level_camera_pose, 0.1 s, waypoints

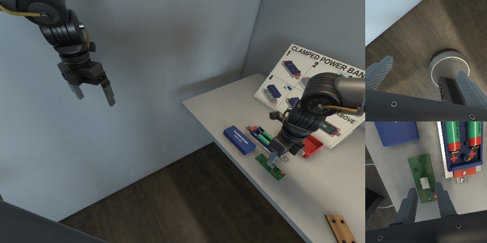R 336 524 333, 0 100 1, 86 0 51, 31. L -283 337 434, 0 100 0, 96 0 -29, 110. Camera 584, 0 72 70, 100 0 0
R584631333500600501586500551031 L429584359500600500596500471110

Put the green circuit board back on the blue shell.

R584634332500600500586500551031
